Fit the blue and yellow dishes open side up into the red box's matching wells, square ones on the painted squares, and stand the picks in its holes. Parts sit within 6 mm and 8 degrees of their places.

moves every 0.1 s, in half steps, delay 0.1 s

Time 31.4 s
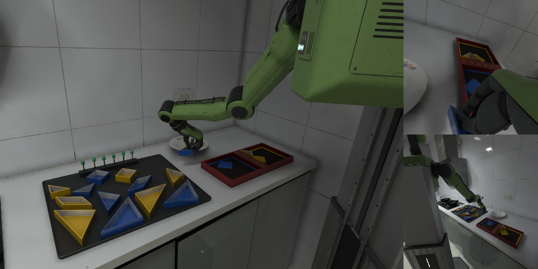C521 R499613500498598521598498518000t515540624i523554625m506553624r490543556e537548452

R504500503 B500500432
Rt499510497m500495498 B500500430
B500500433
B500500442
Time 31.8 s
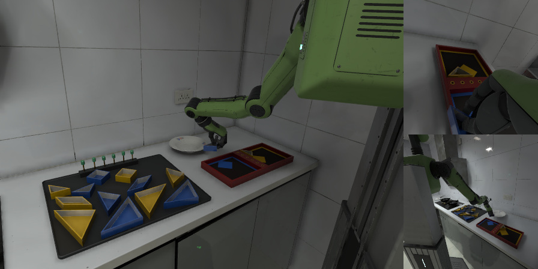C521 R531613514503598521600498495000t514540624i523554625m506553625r490543556e559548460

B500500455
B500500471
R496498497
hold
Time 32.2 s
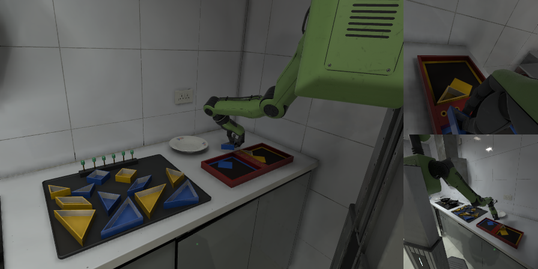C521 R546613518505598521599498486000t514540624i523554625m506553625r490543556e567548461

R496498497
hold
hold
hold
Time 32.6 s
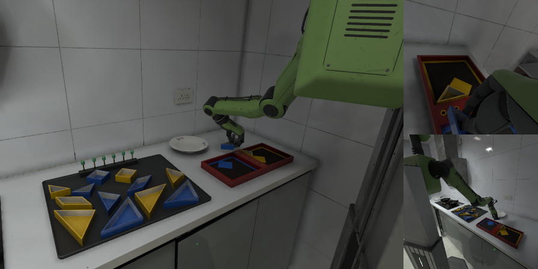C521 R545613518505598521599498486000t514540624i523554625m506553625r490543556e567548461

R500514496498496501500
R499528494497492504500
R498536492496490504500
R499536494497492504500
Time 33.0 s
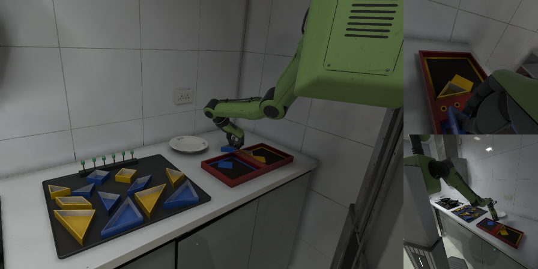C521 R545616517503598520599500489000t514540624i523554625m506553625r490543556e567548460

R500532496497496504500
R501528497500498504500
R499526498
R500526500499500503500
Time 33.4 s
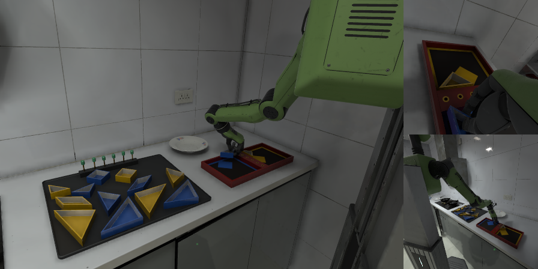C521 R545624516499598518600502493000t514540624i523554625m506553625r490543556e566549459

R499520503499500503500
R497514504499500503500
R499510507
R499504512501500502500
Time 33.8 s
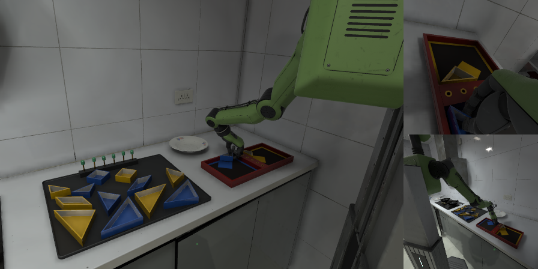C521 R545627516497598518600504492000t514540624i523554625m506553625r490543556e564549459

R500504509501500502500
R500504504
R500504500
hold
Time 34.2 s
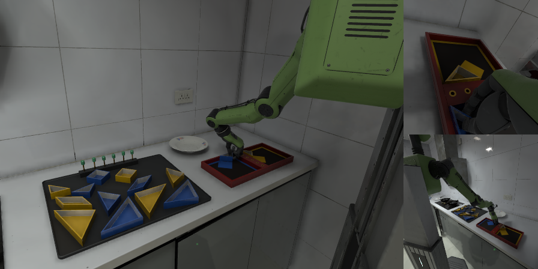C521 R545628518496598518600505492000t514540624i523554625m506553625r490543556e563548460

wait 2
Rt500505498i500498499m500497498
Rt501500500i500499500m500499500
Rt500499500i500502500m500502500
Rt500498500i500503500m500503500
